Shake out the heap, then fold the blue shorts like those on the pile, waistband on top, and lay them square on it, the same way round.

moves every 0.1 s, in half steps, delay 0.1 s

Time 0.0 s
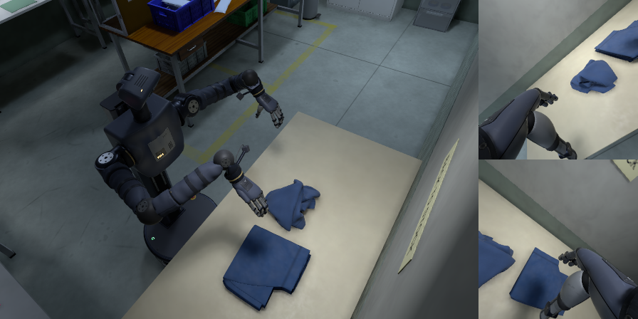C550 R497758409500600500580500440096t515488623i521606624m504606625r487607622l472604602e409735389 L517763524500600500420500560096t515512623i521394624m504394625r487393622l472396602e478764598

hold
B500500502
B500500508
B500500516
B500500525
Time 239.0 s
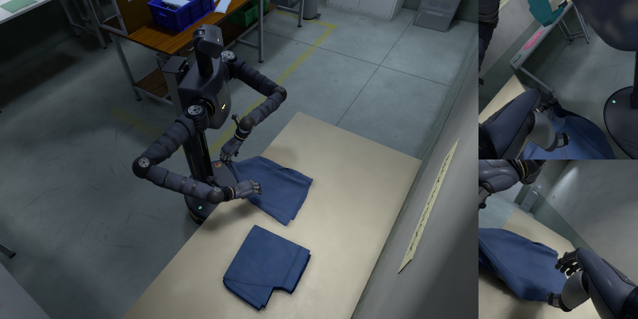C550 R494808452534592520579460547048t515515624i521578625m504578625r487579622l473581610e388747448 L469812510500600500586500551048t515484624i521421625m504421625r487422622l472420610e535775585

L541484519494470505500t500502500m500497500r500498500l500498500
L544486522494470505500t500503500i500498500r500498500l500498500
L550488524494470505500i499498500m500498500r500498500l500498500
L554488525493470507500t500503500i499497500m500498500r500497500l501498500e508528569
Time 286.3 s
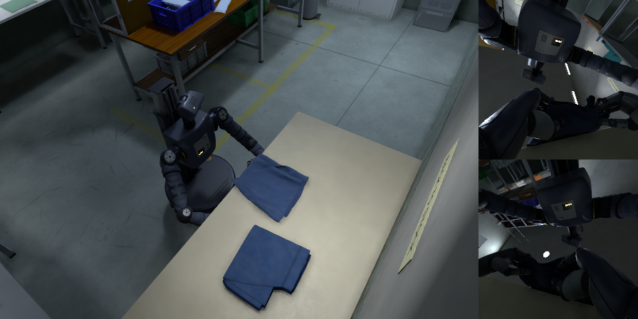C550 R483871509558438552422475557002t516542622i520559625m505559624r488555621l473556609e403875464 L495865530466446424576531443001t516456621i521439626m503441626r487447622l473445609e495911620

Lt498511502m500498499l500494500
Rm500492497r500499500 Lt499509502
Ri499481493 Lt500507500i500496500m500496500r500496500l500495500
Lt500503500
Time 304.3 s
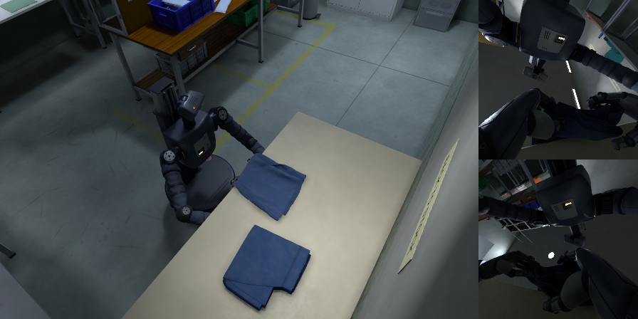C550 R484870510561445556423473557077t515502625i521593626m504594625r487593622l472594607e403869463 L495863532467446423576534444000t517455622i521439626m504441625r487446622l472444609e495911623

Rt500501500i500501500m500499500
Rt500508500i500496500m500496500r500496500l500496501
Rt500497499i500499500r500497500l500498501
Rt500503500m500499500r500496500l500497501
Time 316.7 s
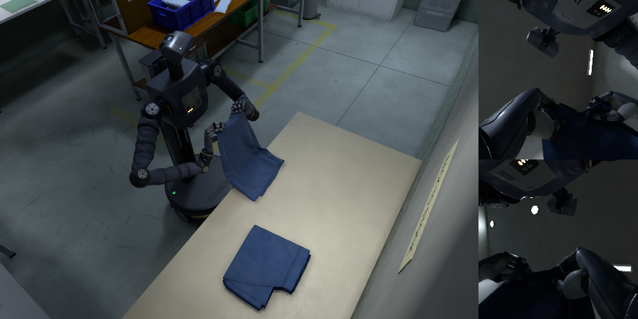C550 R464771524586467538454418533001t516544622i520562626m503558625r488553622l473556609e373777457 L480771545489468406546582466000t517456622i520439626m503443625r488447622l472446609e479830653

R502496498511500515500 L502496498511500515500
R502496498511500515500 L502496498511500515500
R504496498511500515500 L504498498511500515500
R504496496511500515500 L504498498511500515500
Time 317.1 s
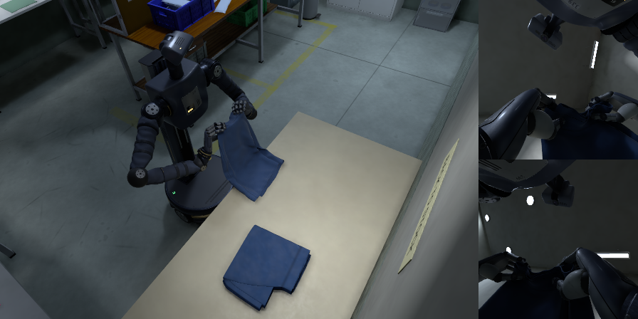C550 R465771523589474536463411527001t516544622i520562626m503558625r488553622l473556609e371776457 L480770544492474404538588473000t517456622i520439626m503443625r488447622l472446609e478830655

R504496496511502513500 L504496496511500515500
R504496496509502513500 L506496497511500515500
R506494495509500515500 L506496497511500515500
R506494495511500515500 L506496497511500515500
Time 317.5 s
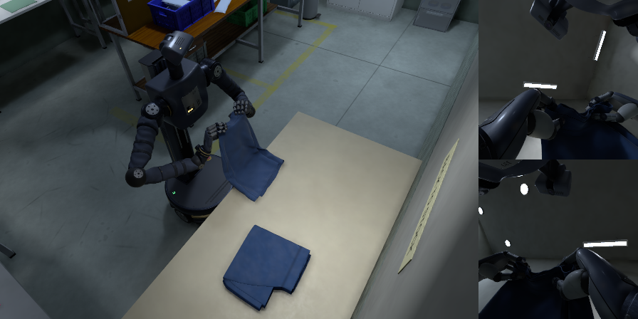C550 R466770522592481534473406520001t516544622i520562626m503558625r488553622l473556609e369776457 L482770543495481402527594480000t517456622i520439626m503443625r488447622l472446609e477829657

R506496497511500515500 L506494495509500513500
R506496495511500515500 L506496495509500513500
R507494493511500513500 L508496495511498515500
R508494495511500513500 L508494495511498515500
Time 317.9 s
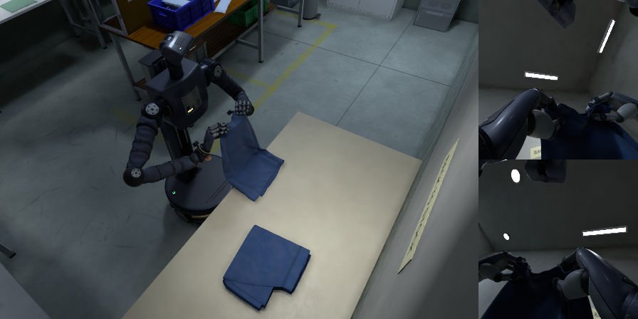C550 R468770521594489533484402512001t516544622i520561626m503558625r488553622l473556609e367775457 L483770542496488401517598488000t517456622i520439626m503443625r488447622l472446609e478829658

R508496495511500515500l500499500 L508494495511500515500
R508496495511502515500 L508496495511500515500
R509496493511502515500 L508496495511500515500
R509494493511500515500 L508494495511500515500
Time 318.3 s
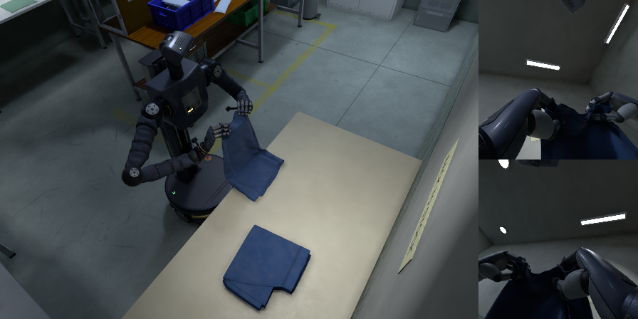C550 R470769520595497532496400502001t515544622i520561626m503558625r488553622l473555609e365774457 L486769540497497400504600497000t516456622i520439626m503442625r488447622l472446609e479828658

R509494493509500515500 L508494495511500515500
R509496493509500515500 L509496493511500513500
R508494495511500513500 L509496493511500515500
R508494495511500513500 L508494495511498515500
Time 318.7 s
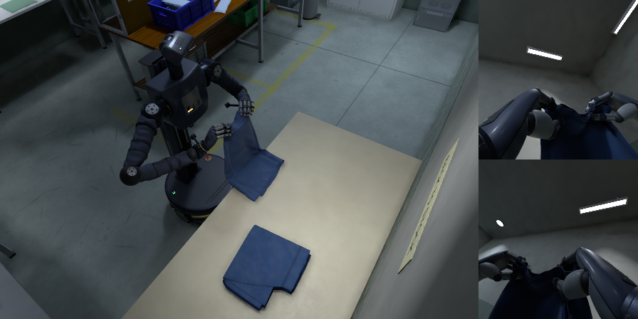C550 R472769518594506532508400495001t515544622i520561626m503558625r488553622l473555609e364772457 L488769539497505400493600506000t516456622i520440626m503442625r488447622l472446609e481827658

R509496493511502515500 L508494495511498515500
R509496493511502515500e496482496 L509496493511500513500
R509494493511500515500e496484498 L508496495509500515500
R509494493511500515500e494490500 L510496495509500515500
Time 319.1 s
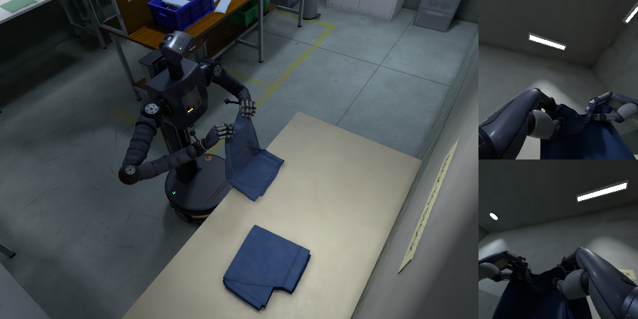C550 R474768516594513533519403486001t515544622i520561626m503558625r488553622l473555609e363770457 L490768537496513401482597514000t516456622i520440626m503442625r488447622l472446609e484826657

R508496495511500515500e494490498 L508496495511500515500
R508496495511500515500 L509496493513500513500
R509496493509500515500 L508496495511500515500
R507496493509500513500 L508496495511500515500
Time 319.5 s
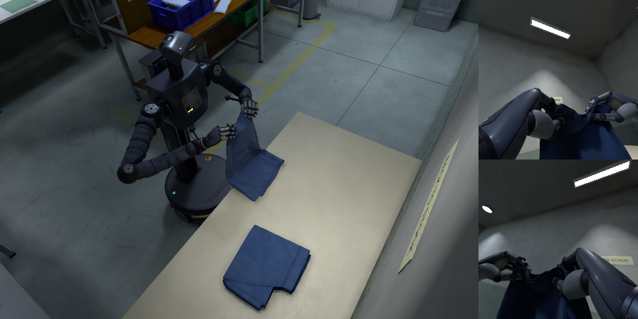C550 R476767515591521535530407478001t515544622i520561626m503558625r488553622l473555609e362768457 L492768536494521402471593522000t516456622i520440626m503442625r488447622l472446609e487824655

R506494495511502513500 L508494495511500515500
R506496495511502515500 L506494495511500513500
R508496495511500515500 L506496495511500513500
R506496495511500515500 L508496495511500515500
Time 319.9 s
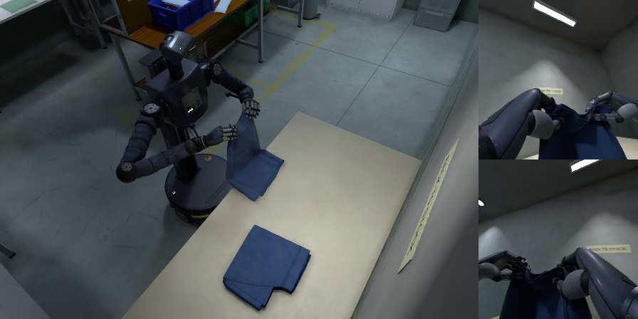C550 R478767514589527536538412472001t515544622i520561626m503558625r488553622l473555609e362766457 L493767535492527404462588528000t516456622i520440626m503442625r488447622l472446609e491823653

R506496495511500515500 L506496497511500515500
R506496495511500515500 L506496497511498515500
R504496496509500515500 L506496497511498515500
R504496496509500515500 L504498496511500515500
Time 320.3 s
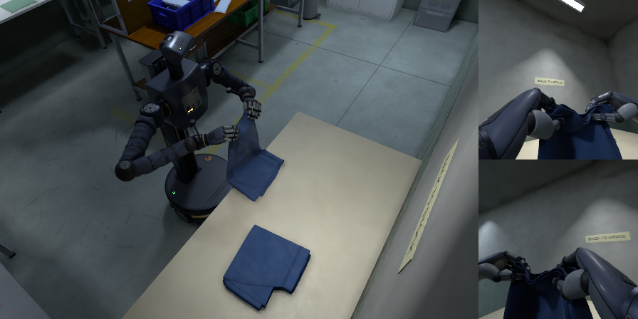C550 R479766513585535539549421464001t515544622i520561626m503558625r488553622l473555609e362763457 L495767534488535407451579536000t516456622i520440626m503442625r488447622l472446609e494821650

R504496496511500515500 L504498496511500513500e523482494
R504498496511502513500 L504498498509500513500
R502498498505502508500 L502498500505500508500
L500498500
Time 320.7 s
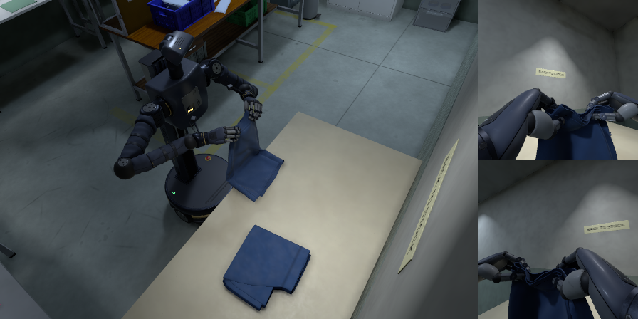C550 R480766512581540542557429458001t515544622i520561626m503558625r488553622l473555609e362759457 L496766533484540410443571541000t516456622i520440626m503442625r488447622l472446609e498818647

Rr500499500
hold
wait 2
R504494496502500502500 L504492496504500502500
R511486493504500504500 L511486493506500504500
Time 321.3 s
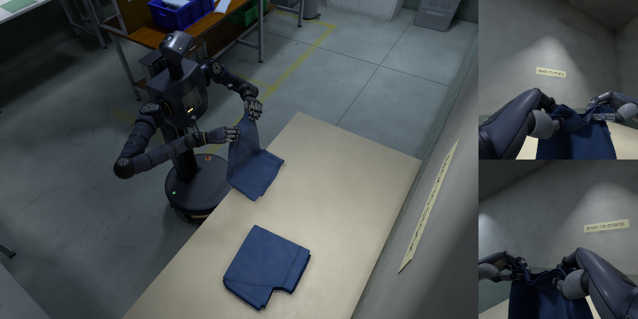C550 R480766512581541541557429458001t515544622i520561626m503558625r488553622l473555609e362759457 L496766533484540410443571541000t516456622i520440626m503442625r488447622l472446609e499818647

R513480489503500506500 L515482491505500506500
R515478489503500506500 L517478489503500506500
R517474487505500506500 L519474488503500506500
R519472486505500506500e510468501 L519472486505500506500
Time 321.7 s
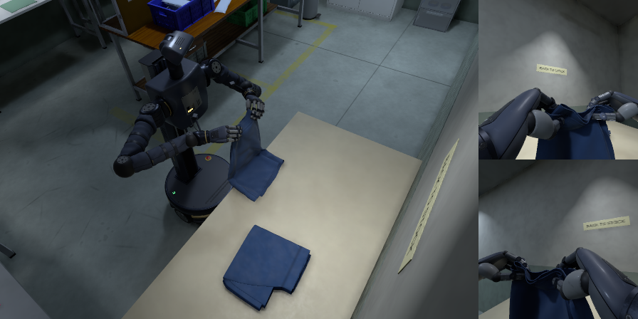C550 R483762510580543543560433456001t515544622i520561626m503558625r488553622l473555609e363755456 L499763531482542411440567544000t516456622i520440626m504442625r488447622l472446609e504814643

R521470484504500504500e510466501 L521470484505500506500
R522468482504500504500 L523468484504500504500
R524468480503500506500 L525466484504500504500
R524466482503500506500 L525466484505500506500
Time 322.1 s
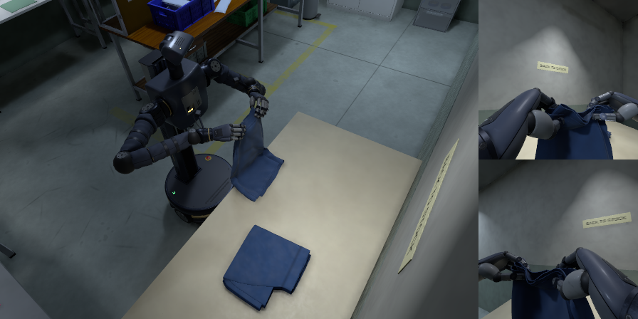C550 R488756506578545545563437454001t515544622i520561626m503558625r488553622l473555609e366749457 L503756528480545413437563546000t516456622i520440626m504442625r488447622l472446609e510808637

R524466482503500506500 L526466482505500506500
R526466480503500506500 L528466482506500504500
R526466480505502506500 L528466482504500504500
R524468482505502506500 L526466482503500506500
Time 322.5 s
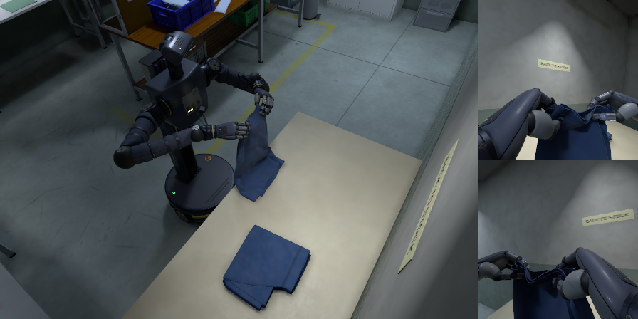C550 R492750503575547546565441452001t514544622i520561626m503558625r488553622l473555609e369741458 L508750524478547414435558549000t516456622i520440626m504442625r488447622l472446609e516800631

R524468482504500504500 L526466482503500506500
R524468482504500504500 L525468484505500506500
R524470480503500506500 L526470482
R526472480 L526472482504498504500
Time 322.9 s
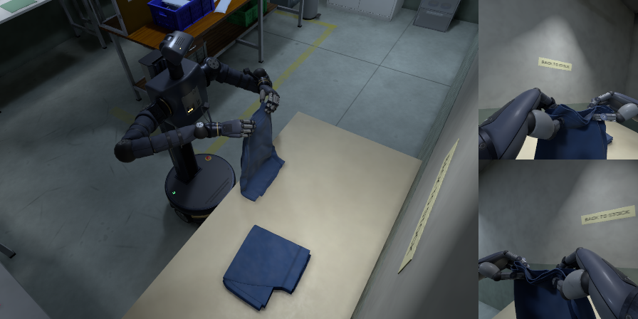C550 R499742498573548548568447450001t514544622i520560626m503558625r488553622l473555609e372733460 L515742519475549416432553551000t516456622i520440626m504442625r488447622l472446609e519793625

R528472480502500504500 L528472482504498504500
R528470478504502504500 L528470480502500504500
R528468478504502504500 L530470478502500504500
R528470478504500504500 L530470478504500504500
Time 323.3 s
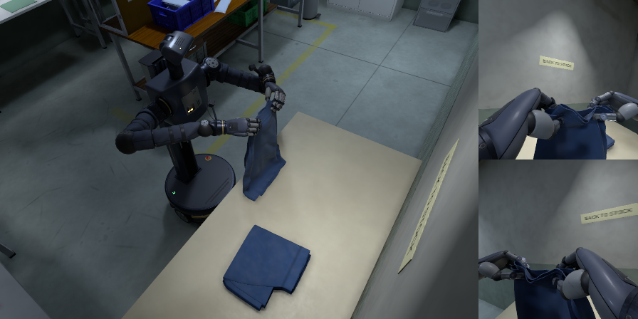C550 R505736493572550549570450449001t514544622i520560626m503558625r488553622l473555609e376724463 L521736515474550417430549552000t516456622i520440626m504442625r488447622l472446609e521787619

R528470478502500504500 L528470480
R530472478502500504500 L528472480504498504500
R530472478504502504500 L530472480504498504500
R528472480504502504500 L530472480502500504500
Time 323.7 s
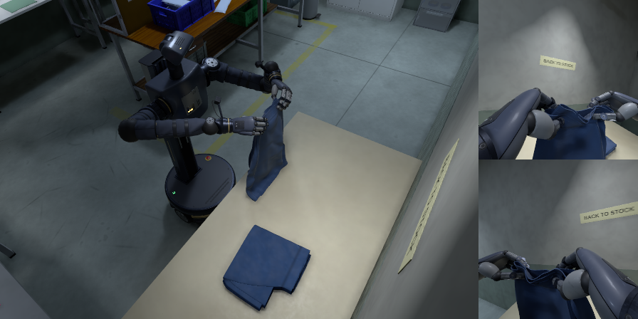C550 R511730488570551550572453448001t514544622i520560626m503558625r488553622l473555609e381713469 L527730510472551419429546553000t516456622i520440626m504442625r488447622l472446609e522780613

R528474480502500504500 L528474480502500504500
R528474478502500504500 L528474480504500504500
R526476480504502504500e534474529 L528476480
R526480480504502504500e532482525 L526480480502498502500
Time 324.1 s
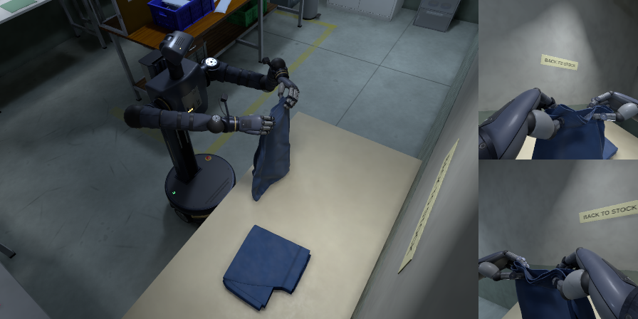C550 R518724484568552552573457447001t514544622i520560626m503558625r488553622l473555609e389703478 L534724505470552420428542555000t516456622i520440626m504442625r488447622l472446609e523773607

R524486480e532486523 L526486482502498504500
R524488482500500502500e531492519 L523488484
R523490484502500502500e531496515 L523490484502500502500
R524492482e531500513 L524490482
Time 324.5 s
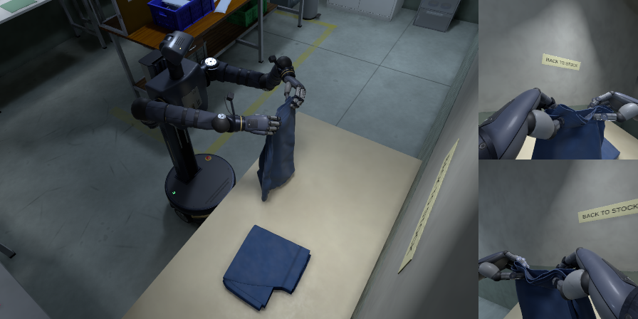C550 R523721479567553552574460446001t514544622i520560626m503558625r488553622l473555609e396700483 L540721501469552421426540555000t516456622i520440626m504442625r488447622l472446609e522767603

R524492482502500502500e531504509 L524492482502498502500
R524492482e530508504 L524492482502498502500
R524490482502502502500e530510502 L523492484502500502500
R521490484e528510504 L523490486
